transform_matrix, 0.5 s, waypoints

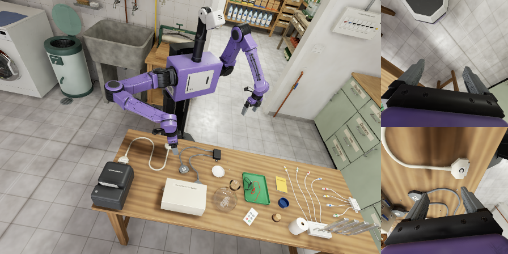R 429 -309 917, 9 24 -97, -92 38 0, 78. L 391 274 965, 0 0 -100, 0 100 0, 94. Base. Camera 980 -683 1790, -54 44 -72, 49 86 16
right matrix: -0.371 -0.924 0.094 0.429 -0.892 0.383 0.239 -0.309 -0.257 0.005 -0.966 0.917; gripper: 0.078
left matrix: -1.000 0.000 0.000 0.391 0.000 1.000 0.001 0.274 0.000 0.001 -1.000 0.965; gripper: 0.094
base: 0.000 0.000 0.000

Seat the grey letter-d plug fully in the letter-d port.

right matrix: -0.863 -0.425 0.273 0.489 -0.406 0.905 0.127 -0.305 -0.301 -0.001 -0.954 0.912
left matrix: -1.000 0.000 0.000 0.391 0.000 1.000 0.000 0.273 0.000 0.000 -1.000 0.964
